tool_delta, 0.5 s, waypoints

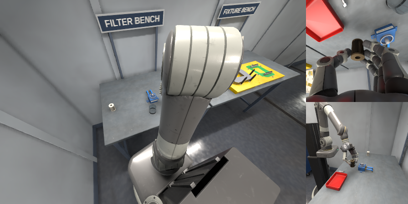R 121 575 582, 4 92 39, -99 -1 12, 35, tips 0 -28 175, 30 25 178, 0 30 179, -30 22 178. Camera 1569, 0 77 63, 100 0 0

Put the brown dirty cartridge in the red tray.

R530344527515498534485t500504499i500501500m500493499r500500500
